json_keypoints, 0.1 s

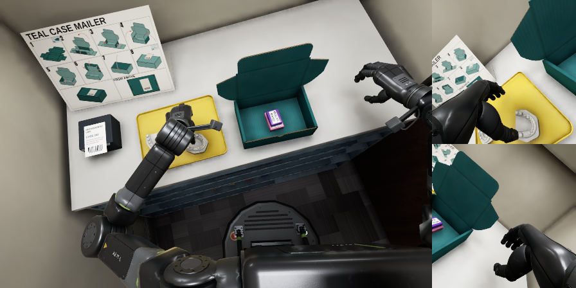R 472 -233 1035, 35 14 -93, 86 34 38, 44, tips 15 17 124, 21 76 125, 4 77 126, -13 77 122, -28 79 110. L 426 283 964, 0 0 -100, -99 -14 0, 82, tips 15 2 124, 21 -95 125, 4 -95 125, -13 -95 122, -28 -96 107. Base. Camera 105 139 1704, 33 8 -94, -4 -99 -10
{"right": {"points": [429.9, -250.0, 1146.0, 444.1, -244.1, 1022.7, 499.2, -222.4, 1046.7], "thumb": [14.7, 17.5, 124.4], "index": [20.7, 76.2, 125.4], "middle": [3.7, 76.6, 125.5], "ring": [-12.6, 76.9, 121.8], "little": [-27.6, 78.9, 109.7]}, "left": {"points": [425.7, 282.8, 1083.6, 375.4, 275.7, 963.6, 476.1, 289.6, 963.6], "thumb": [14.8, 1.6, 124.2], "index": [21.3, -94.8, 125.4], "middle": [4.0, -95.2, 125.1], "ring": [-12.7, -95.3, 121.6], "little": [-27.5, -95.7, 106.7]}, "base": [0.0, 0.0, 0.000]}

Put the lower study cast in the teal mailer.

{"right": {"points": [429.9, -250.0, 1146.0, 444.0, -244.3, 1022.7, 499.4, -222.4, 1046.8], "thumb": [14.8, 17.6, 124.4], "index": [20.7, 75.9, 125.4], "middle": [3.7, 76.7, 125.5], "ring": [-12.6, 77.1, 121.8], "little": [-27.7, 78.2, 109.6]}, "left": {"points": [423.3, 338.9, 1070.7, 373.2, 332.1, 950.7, 473.5, 345.2, 950.7], "thumb": [14.9, 1.6, 124.3], "index": [21.2, -94.7, 125.3], "middle": [4.0, -95.6, 125.1], "ring": [-12.6, -95.2, 121.6], "little": [-27.6, -95.4, 107.1]}, "base": [0.0, -0.1, 0.000]}
